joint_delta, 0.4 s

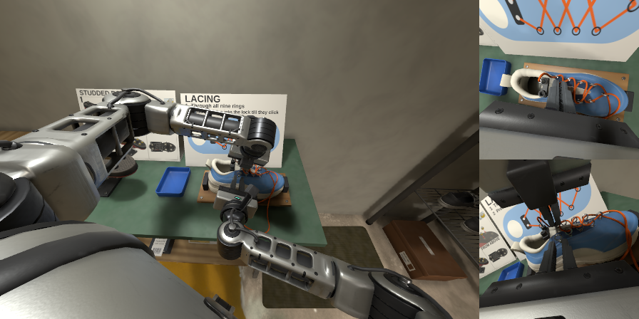R joints 41 -6 -97 88 -34 -73 104, 398 200 109, 88 41 -25, 34 -90 -27, 12. L joints 76 41 -92 110 52 -99 89, 459 217 133, 31 38 -87, 36 -89 -27, 3. Torso joints 455. Base. Head 28 45. Camera 112 39 531, 62 34 -70, 48 -88 0

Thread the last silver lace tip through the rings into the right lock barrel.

R498500497496491502507500 L499500491510489501511497
